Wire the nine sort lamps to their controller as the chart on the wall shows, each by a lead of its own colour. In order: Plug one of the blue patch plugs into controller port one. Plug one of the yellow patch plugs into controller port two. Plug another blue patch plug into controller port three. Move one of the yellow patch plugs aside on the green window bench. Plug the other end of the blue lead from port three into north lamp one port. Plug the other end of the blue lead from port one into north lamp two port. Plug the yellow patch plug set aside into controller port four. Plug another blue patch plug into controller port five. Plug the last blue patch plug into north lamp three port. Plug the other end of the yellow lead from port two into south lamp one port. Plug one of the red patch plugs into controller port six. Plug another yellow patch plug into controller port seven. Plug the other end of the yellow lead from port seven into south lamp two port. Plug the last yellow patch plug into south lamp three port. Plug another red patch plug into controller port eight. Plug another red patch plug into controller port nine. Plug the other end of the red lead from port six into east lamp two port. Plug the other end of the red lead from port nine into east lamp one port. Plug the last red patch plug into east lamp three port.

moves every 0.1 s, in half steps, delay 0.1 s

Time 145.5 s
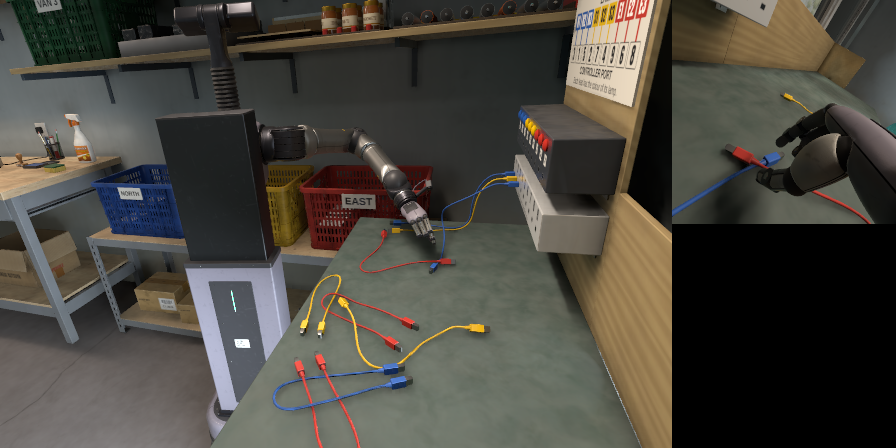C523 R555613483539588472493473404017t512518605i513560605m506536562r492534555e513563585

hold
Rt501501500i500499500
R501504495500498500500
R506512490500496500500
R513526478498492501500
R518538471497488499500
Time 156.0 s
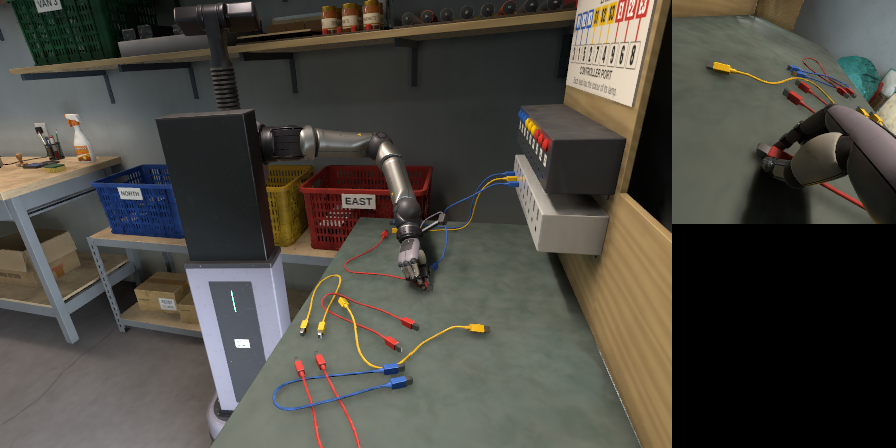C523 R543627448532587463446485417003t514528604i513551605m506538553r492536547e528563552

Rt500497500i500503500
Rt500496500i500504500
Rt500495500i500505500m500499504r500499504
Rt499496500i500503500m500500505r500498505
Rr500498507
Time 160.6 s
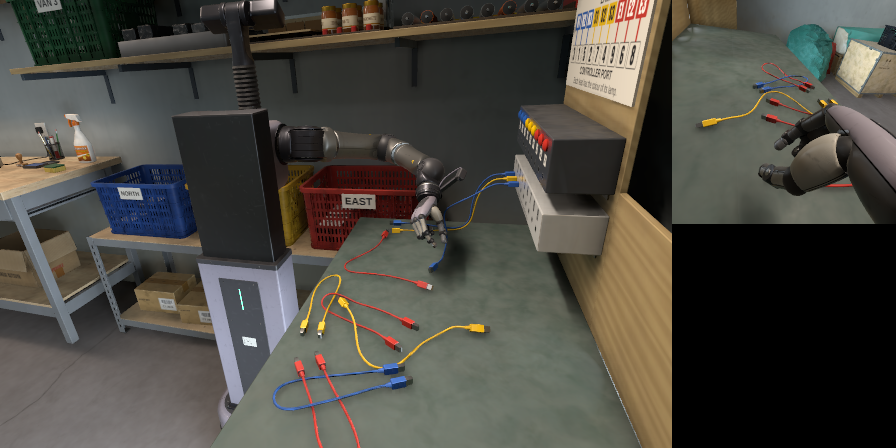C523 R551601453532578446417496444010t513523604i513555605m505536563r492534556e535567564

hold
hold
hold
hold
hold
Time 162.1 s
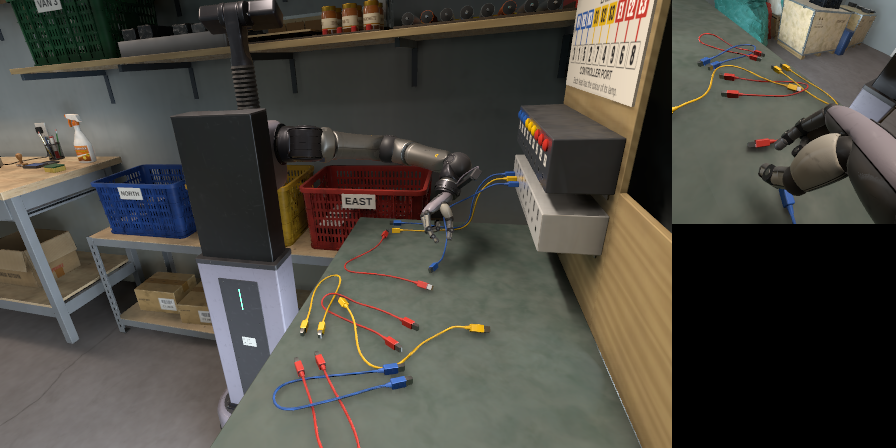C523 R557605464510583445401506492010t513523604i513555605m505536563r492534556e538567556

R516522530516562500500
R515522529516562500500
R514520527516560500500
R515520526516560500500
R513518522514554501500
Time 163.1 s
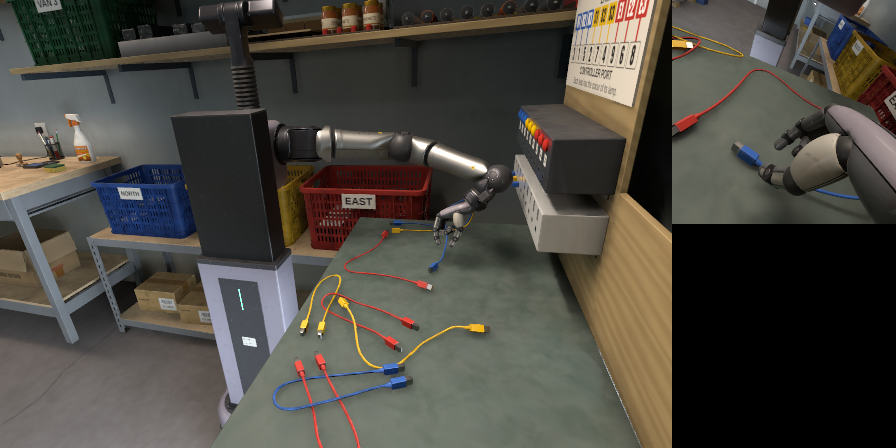C523 R561612474476591467419500559010t513523604i513555605m505536563r492534556e544560530

hold
hold
hold
R493506500498500497500t500497500i500504500
R487514501494500494500
R478530502491502489500e499518531
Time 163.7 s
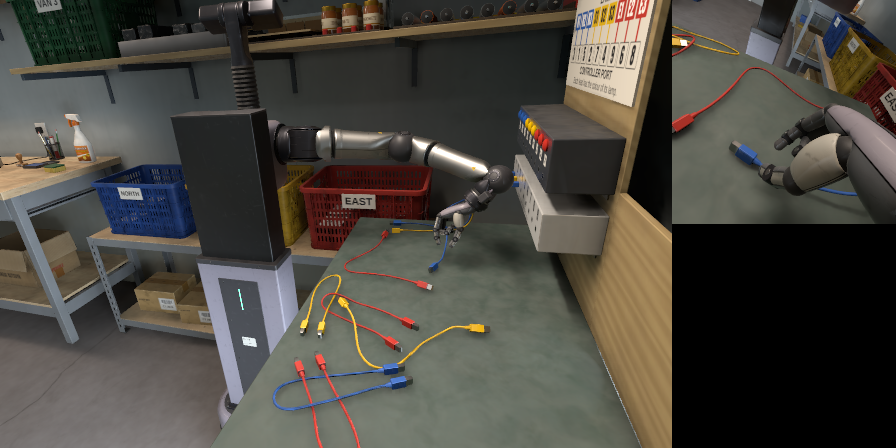C523 R561613473476591467420501560012t513521604i513557605m505536563r492534556e544560530

R470542501489504486500e497518539
R467550499488506484500
R469552495488506484500
R476546495491504489500
R484538493494502494500
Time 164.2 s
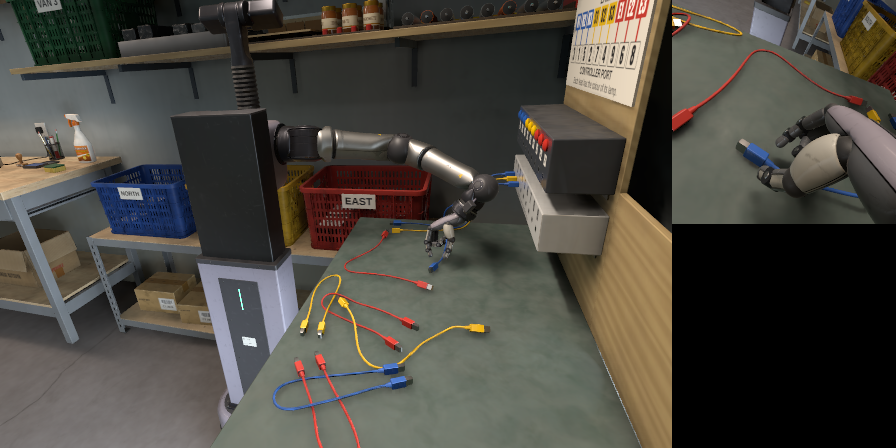C523 R556623473485591460423514562015t513520604i513559605m505536563r492534556e543564537

R492526495
R495516496
hold
Ri499501501
hold
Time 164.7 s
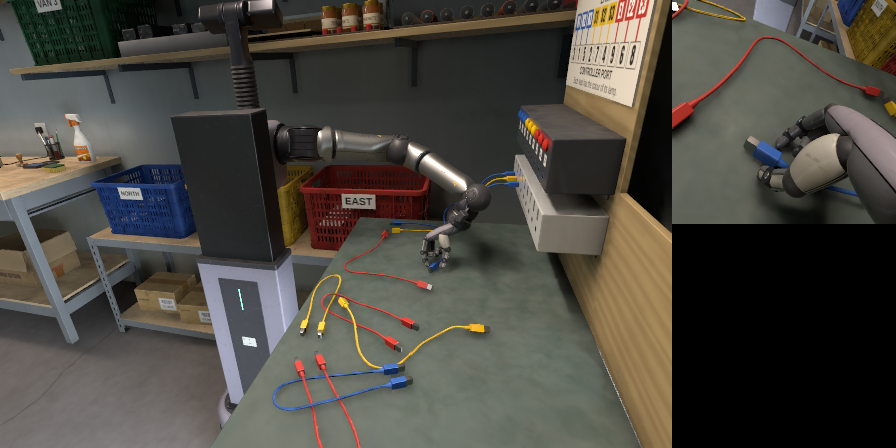C523 R554627472485590459423516562015t513520604i513558604m505536563r492534556e543564536

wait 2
R500504500499500498500i499503501
hold
Ri499504501
Rt500507500i500496500
R501506497t500511500i500495500
hold
R501506497t500503500i500495500
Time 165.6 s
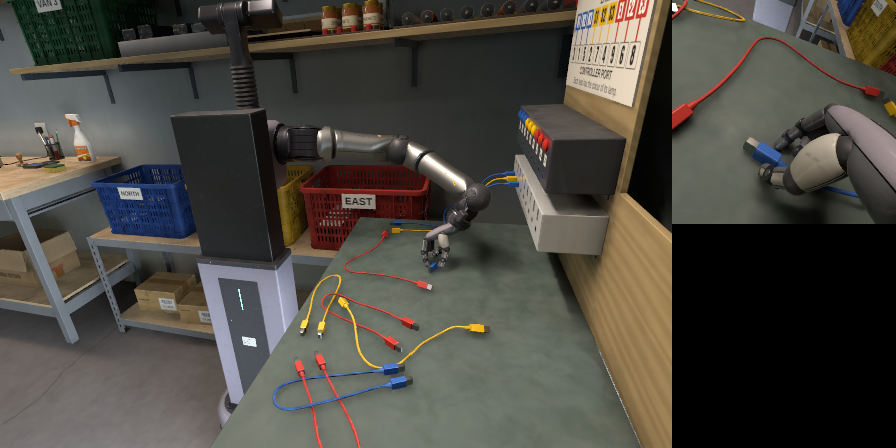C523 R554627472485590459423516562006t513526604i513554605m505536563r492534556e543564536

Rt500503500i500496500
R500502500t500504499i500495499m500500499r500500499
R502488499t502515494i502486494m500500498r500500497
R502464499t503525489i504478489m500500497
R500444500t503523490i504480490
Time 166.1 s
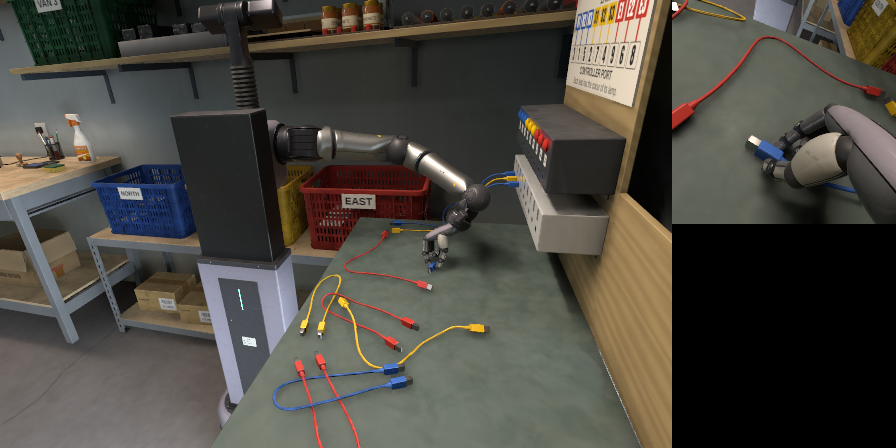C523 R555626471486590459423516562001t513529604i513550605m505536562r492534554e543564537

R497438502t501514495i502488495m500500497r500500498
R497450502t501510496i501492497m500500497r500500498
R498470501r500500498
Rm500500497r500500498
Ri502490497r500500498
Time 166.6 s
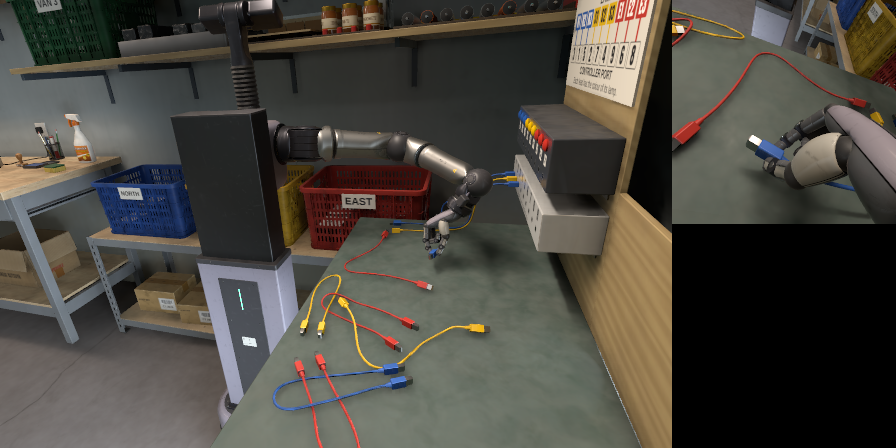C523 R555617471486590459423517562001t513530604i513551605m505536558r492534551e543562539

hold
Rm500500498r500500498
hold
hold
R501492506500498496500m500501498r500501499
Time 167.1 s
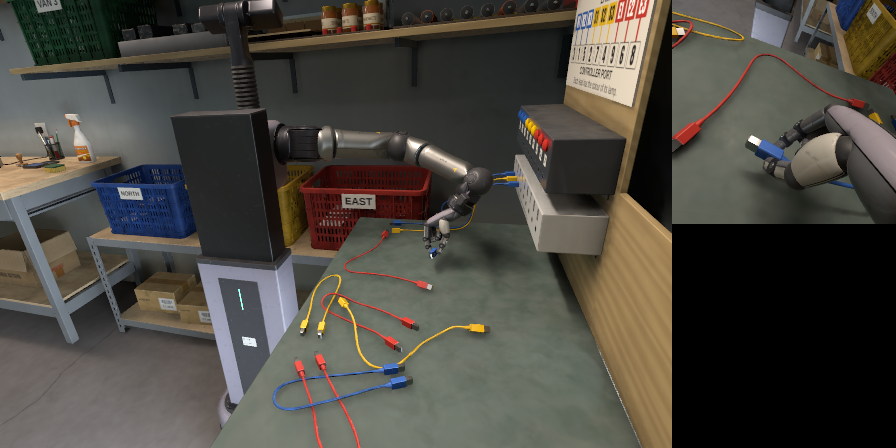C523 R555617471486590459423516562001t513530603i514551605m505537555r492534549e543562539

R504482511498494489500
R513466522495486480500
R520450530493478472500
R528434539492470463500t502510497r500501499e482492583
R532422546491464457500e475486591
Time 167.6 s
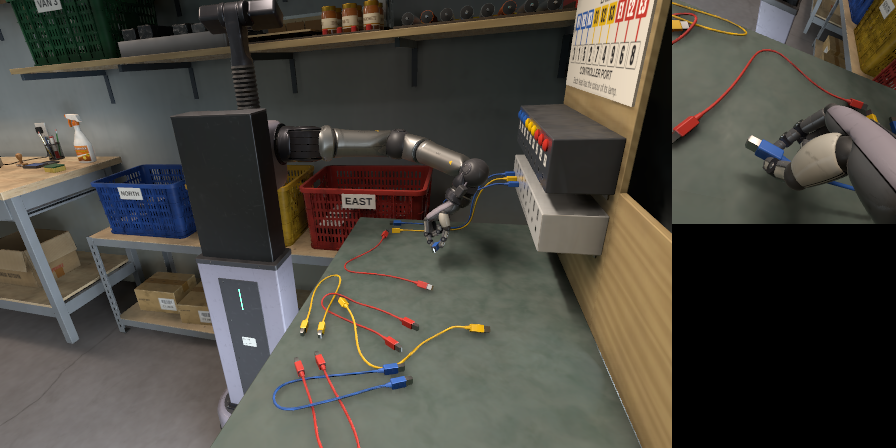C523 R558611475500590456421527555002t513530603i514551605m505538553r492535548e542560549

R537416550491460454500e471480589
R538414552491458454500e469476581
R540414551491456454500
R540416551492454456500
R541418550495452456500
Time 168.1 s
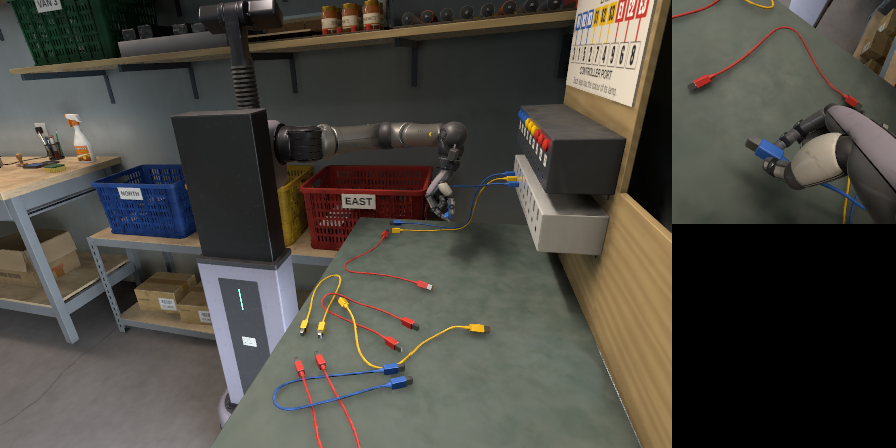C523 R567593485543580457422557528002t513530604i514551605m505538553r492536547e535555566

R542420552497450460500e473470544
R543424553500450461500e477470532
R544428555502448464500e478468529
R548432558506448464500e481462523
R548434558509446464500e487458513
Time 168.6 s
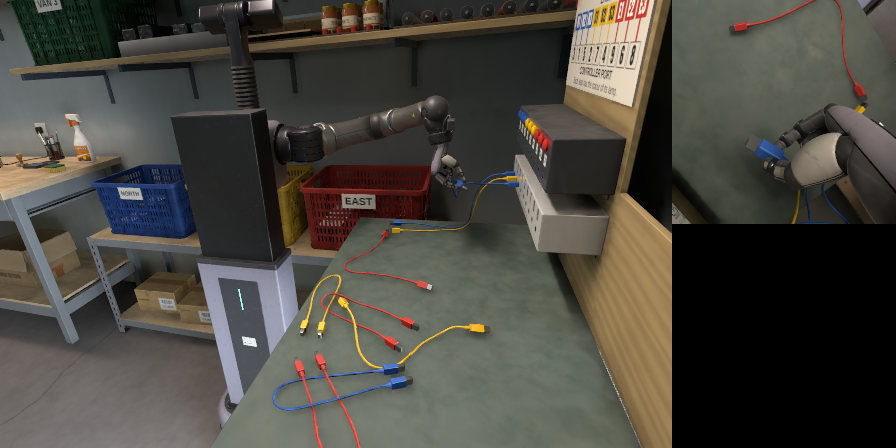C523 R578577497576562479437577501002t513530604i514551605m505538553r492536547e530548574

R550436557512446465500
R549436555513446467500
R549438555516446468500
R549438555517448466500e500450481
R549440552522448466500e503444473
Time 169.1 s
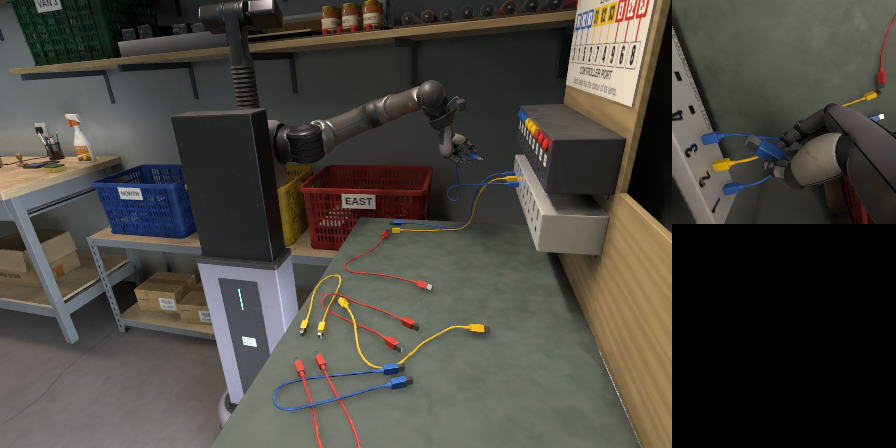C523 R589563511589542517460591489002t513530604i514551605m505538553r492536547e528538574

R549444552523450468500e498432469
R552456548520456472500e498434466
R552468544518464475500t502510497e503454466
R555488537512476481500
R555506530509484488500t503511496i501489496
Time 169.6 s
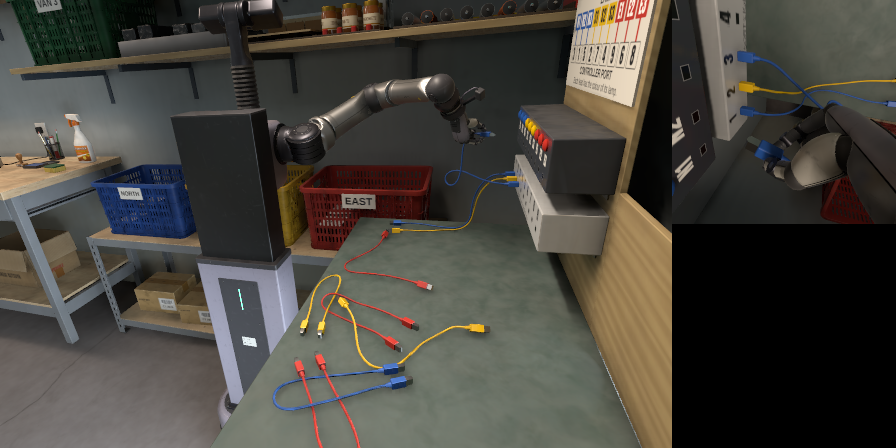C523 R601553522585518550483598493002t513530604i514551605m505538553r492536547e529527567

R554520524t503510497i501490497
R547524516
R535520512t503512495i502488495
R524514509t502510497i501490497
hold
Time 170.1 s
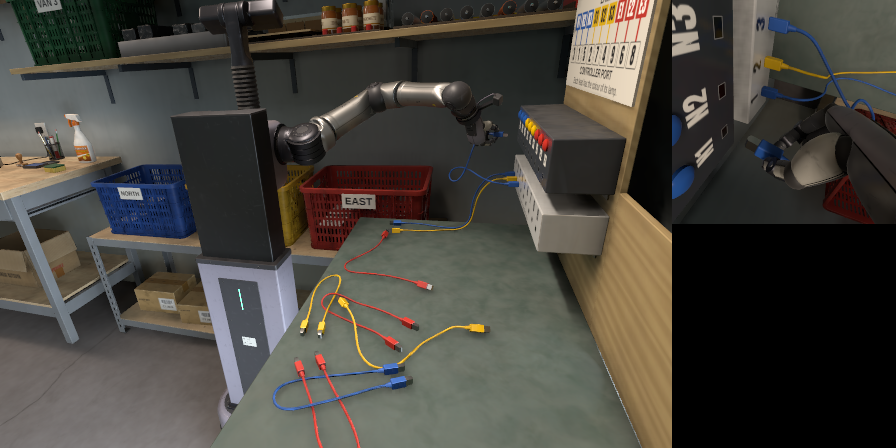C523 R611556526583513555487599495001t514530604i514550605m505538553r492536547e531528564

Ri501491497
hold
hold
hold
hold
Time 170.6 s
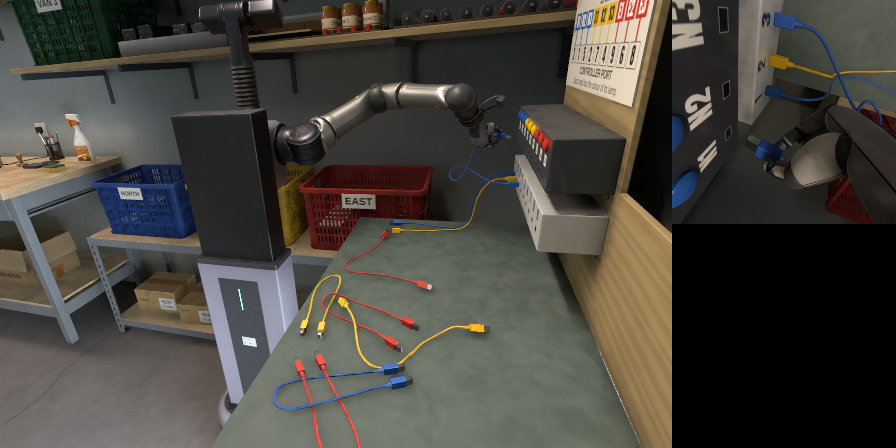C523 R612557527583513554487599495002t514530604i513551605m505538553r492536547e531528564

hold
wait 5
R505498497498500497500
R512498493497502495500
R516498488494504494500e509512495
R516498488494504494500t501510496e509514495
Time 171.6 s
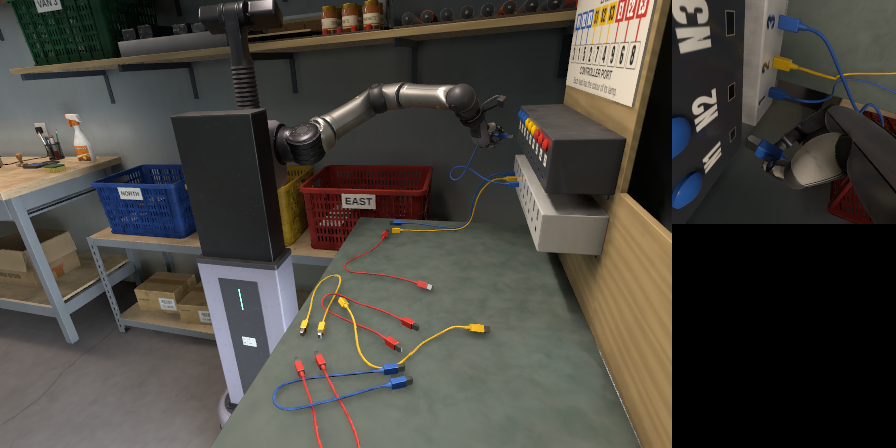C523 R614557526584513553489599494002t514530604i513551605m505538553r492536547e532529563

R514498492
R511498496498502497500
R508498498
R503498501
R502498503
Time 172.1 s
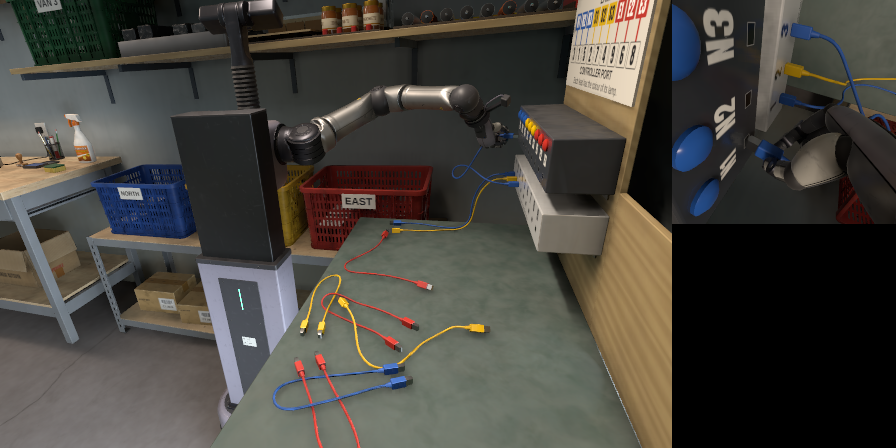C523 R617557524585512552491599492002t513530603i513551605m505538553r492536547e533530563

R501498506
hold
R501498502
hold
R501498497
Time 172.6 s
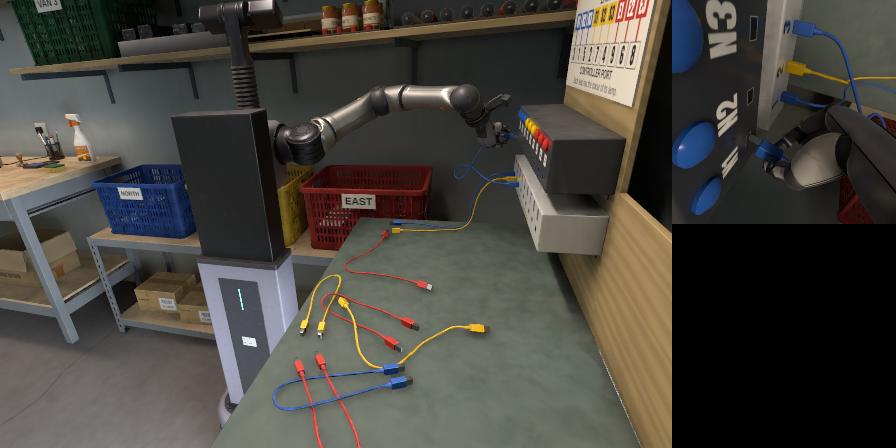C523 R617557525585512552491599492002t513530603i513551605m505538553r492536547e533530563

R499498494500498500500
R497498490500496500500
R495498487500494500500
R495498487500494500500
R497498490
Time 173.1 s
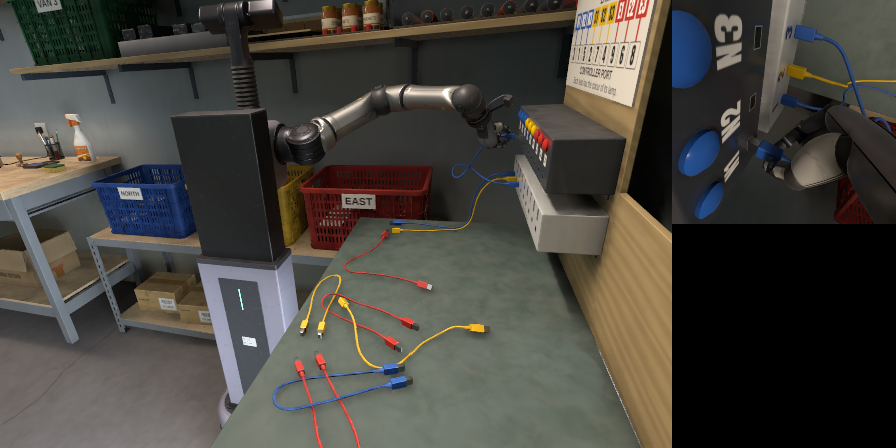C523 R617557523583512554491599492001t513530603i513551605m505538553r492536547e533530560

R500498493
Rt501510497i502488496
Rt502513495i503485494
Rt502516494i503483493
Rt503518492i503480491
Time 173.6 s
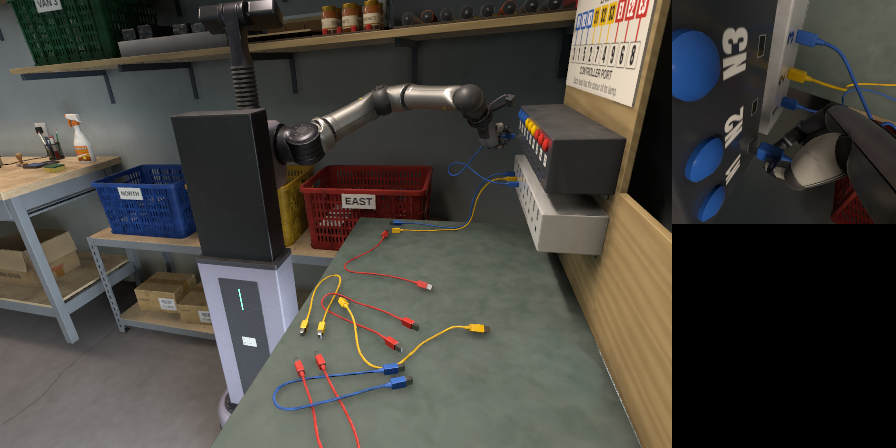C523 R617557522582512555491599492001t512530603i514551605m505538553r492536547e534530559

Rt504521491i504478490
Rt504523490i503476488
Rt503523489i500475487
Rt505531483i505468481
Rt505530484i505469482
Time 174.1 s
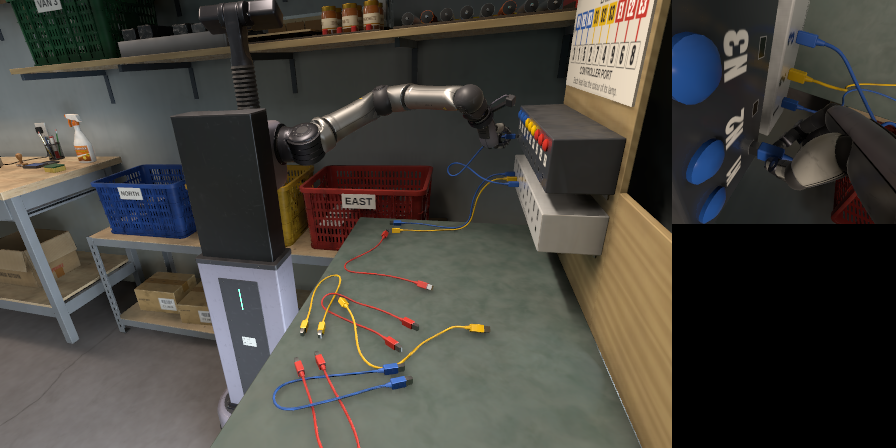C523 R617557522583512555491599492000t511531603i514550605m505538553r492536547e534530559

R499496503t505528485i505471483
Rt505521490i504477489m500501499r500501499
Rt503514495i502483494
R501496502t504518493i503480491
R503496501t503516493i503481492
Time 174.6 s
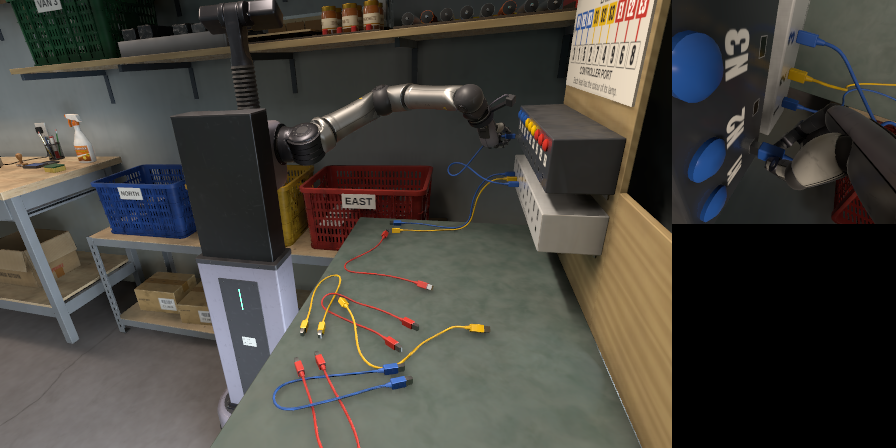C523 R617557522583512555491599492001t511531603i513551605m505538552r492537546e534530559

R506496499
R508498498t504520491i504477490r500499501
R510498497t504524489i505474487m500499501
R510498497t505527486i506471484
Rt506530484i507468481
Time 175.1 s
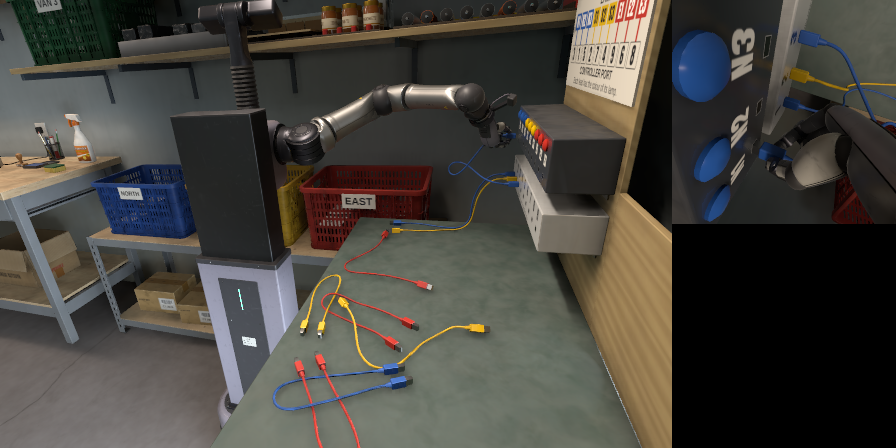C523 R618557522583512555491599492000t511532603i513551605m505538552r492536547e534530558

Rt507532481i507465478
Ri508465478
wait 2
R505498501
R507496500
R512496500
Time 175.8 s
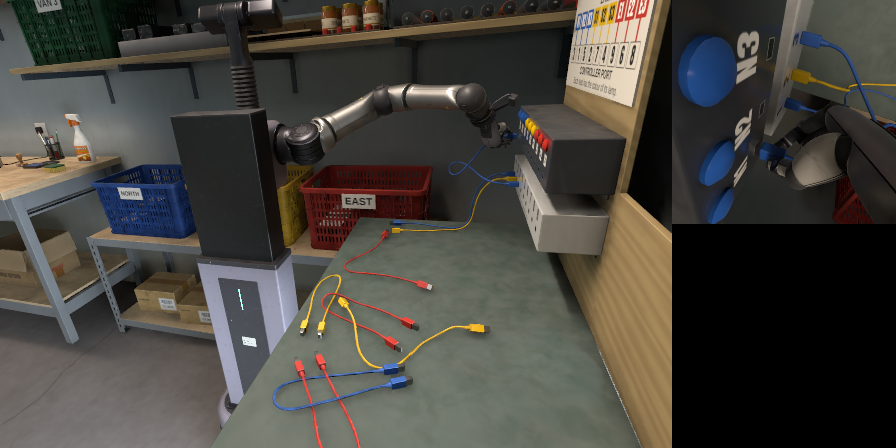C523 R619557522583512555491599492000t510533603i513551605m505537553r492536547e535530558

R515496498
R520496495
R524496493
R525496492e510510482
R524496493
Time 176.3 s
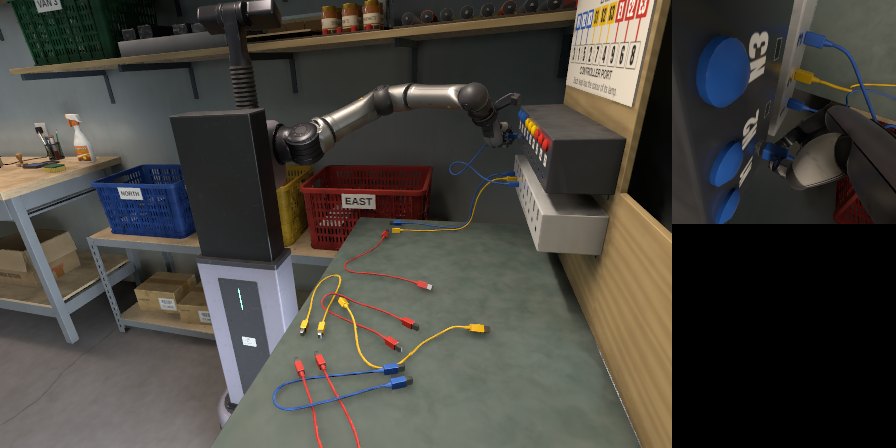C523 R620556521582513555490599492000t507535602i513553605m505537553r492536547e536530555

R522498494
hold
hold
hold
R512498497t506515493i504479492
R511498498t501500500i500499500
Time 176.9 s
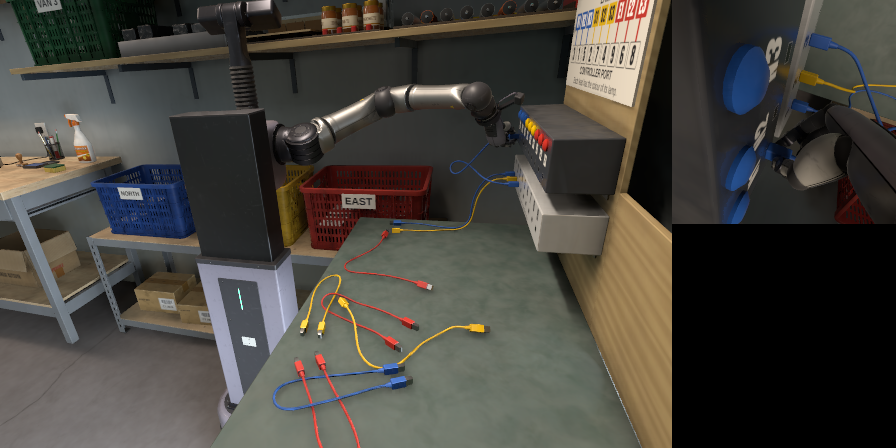C523 R621556521582513555490599492000t506536601i513554605m505537553r492536547e536531554

R504498500t500498500i500501500
R498500501t501497500i499502499
R490498503t501497500i500503500
R485498502
R473496497
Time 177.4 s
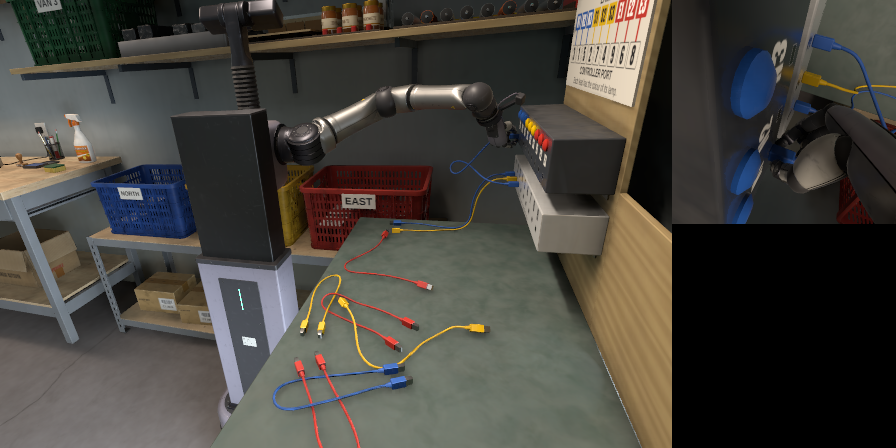C523 R622556521583512555491599492003t506532601i513557606m505537553r492536547e536530556

R459492494t501496501i500498500m500500502r500499502
R439488495t503494502m500500505r500499504e486490524
R420482499t504493502m500498506r500498505e479488536
R408474510t504495502m500499505r500499505e472488547
R403468520t503497501m500500504r500499504
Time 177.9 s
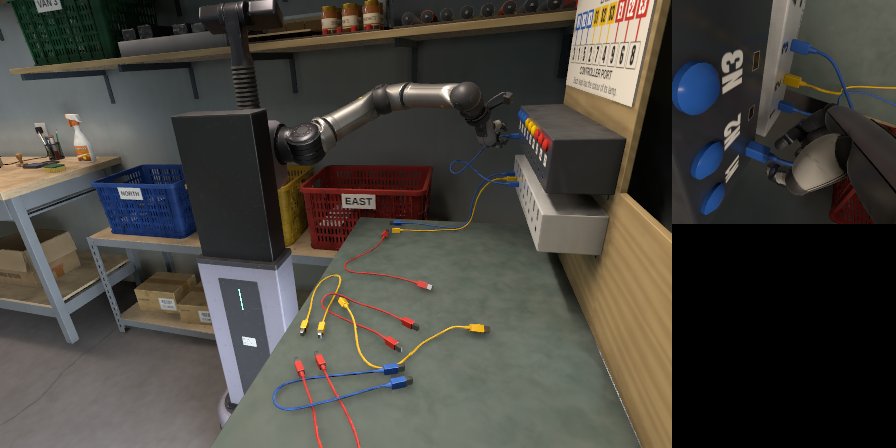C523 R611554520583512555491599492008t510526603i513556606m505536558r492534551e532528562

R402464528t502498501m500501503r500500503e452464549
R403462529500498500500m500500502r500500502e440444545
R408460529m500500502e434438537
R414462528t501500500r500500501e432440531
R433468524e442452523
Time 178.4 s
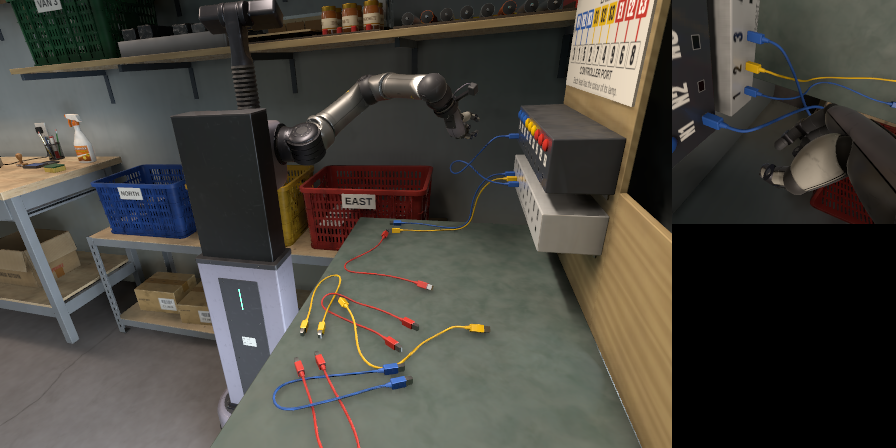C523 R591547525583511555492599492011t512523604i513556606m506536562r492534555e520518572

R452476517e455464515
R473486509e475480505
hold
hold
hold
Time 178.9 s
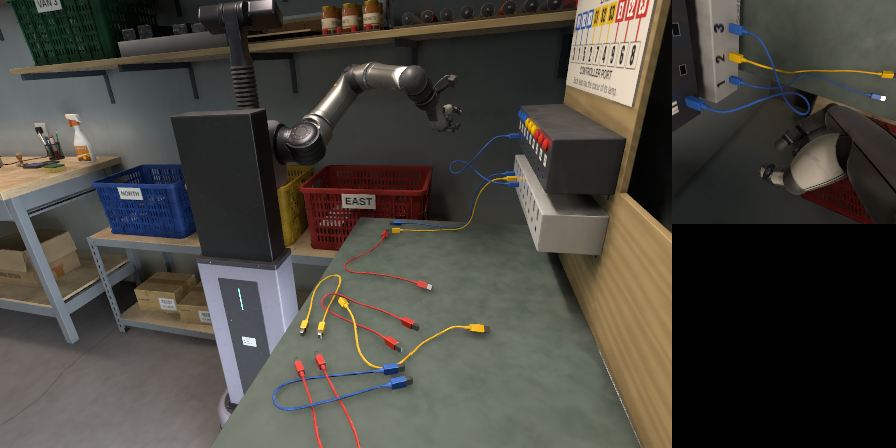C523 R583543528582512555492599492010t513523604i513556606m506536562r492534555e514514574

hold
R498500501
R498502501496496498500
R497506502494490497500
R495510503488484495500e503496494
R493516504485478495500e502492492
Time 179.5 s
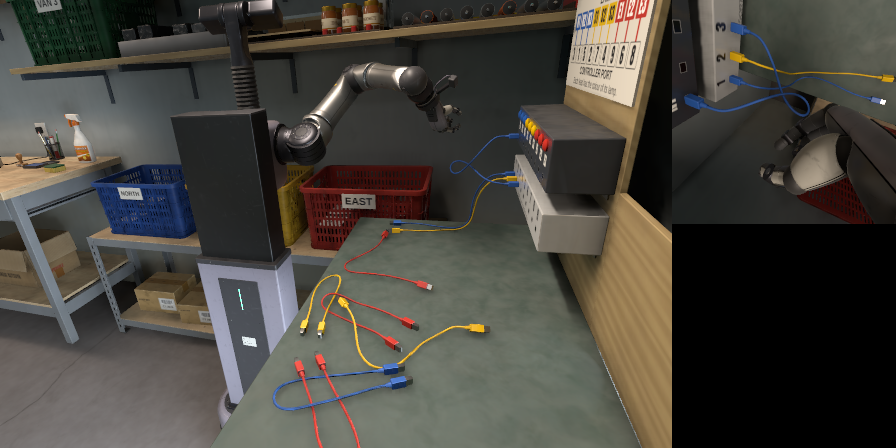C523 R583544528580513559493599488010t513523604i513556606m506536562r492534555e514514573

R491520505480472493500e503490489
R490526506476464491500e505492488
R486530508472458489500e505492485
R485534509471452487500e506492483
R481538511470446485500e507490480
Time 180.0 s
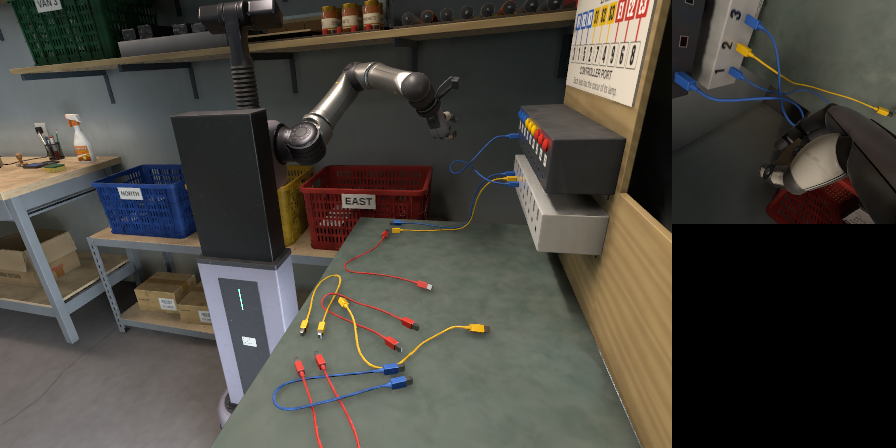C523 R581550530563519575506596471010t513523604i513556606m506536562r492534555e515512571

R478542513466440483500e507488480
R472544516467434480500e508488479
R469546518465428476500e507488477
R465550519467422475500e508488474
R463552520467416471500e508488474
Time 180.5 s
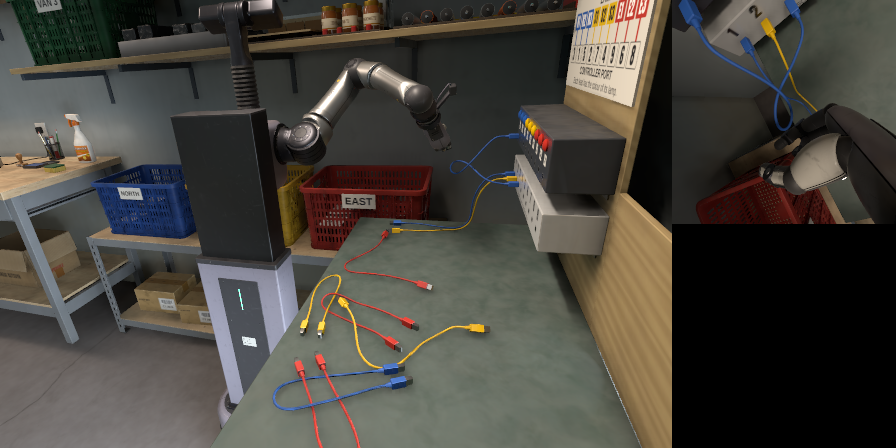C523 R574561534526533591537584459010t513523604i513556606m506536562r492534555e516509566

R458552520470412469500e510488473
R454552520472408465500e508490474
R451552520476406463500e507490473
R450550518477404460500e507490473
R450548518480404458500e507490473
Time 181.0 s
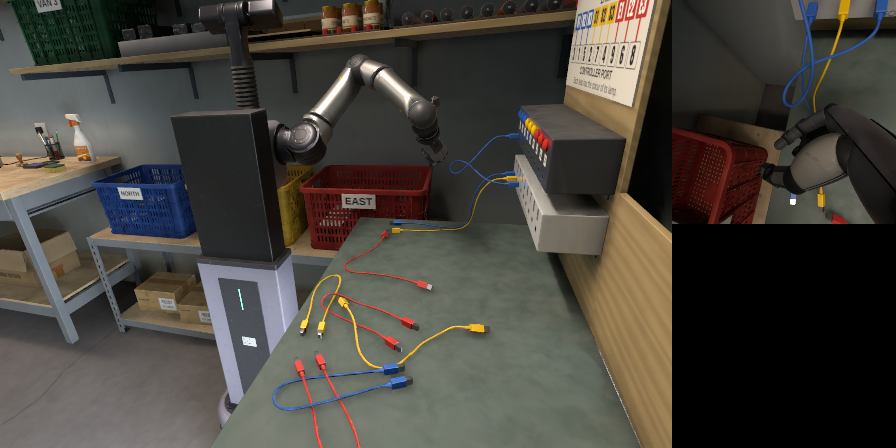C523 R563573537477551583576562483010t513523604i513556606m506536562r492534555e518507561

R452546517485404455500
R453546514490404455500
R456542512493406453500
R459540513496408454500
R463538512498412453500
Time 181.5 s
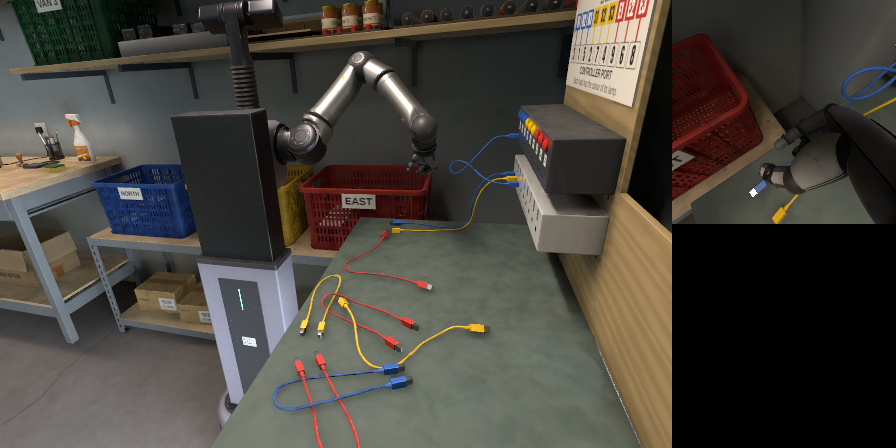C523 R553583539450569551586535538010t513523604i513556606m506536562r492534555e519505555

R467534510500416453500
R471532510505422453500
R474528511507426456500
R478524511509432460500e506500483
R481520511508440463500e505500488
